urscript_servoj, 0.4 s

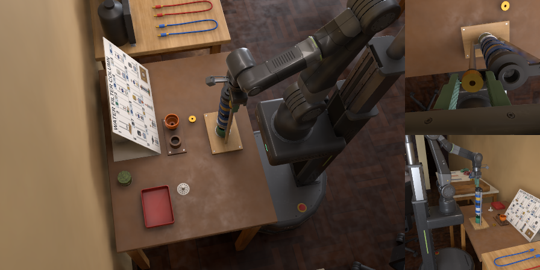R joints -10 -3 115 0 68 -168, 311 -23 340, 0 0 -100, -4 -100 0, 38. Torso joints 458. Base. Camera 579 608 1499, -11 -42 -90, -98 19 3
servoj([-0.1681, -0.0514, 2.0058, 0.0026, 1.1851, -2.9340])
rq_move(167)
set_torso([0.458])
set_base([0.000, 0.000, 0.0000])

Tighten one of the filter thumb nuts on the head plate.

servoj([-0.1668, -0.0505, 2.0052, 0.0028, 1.1844, -2.8383])
rq_move(209)
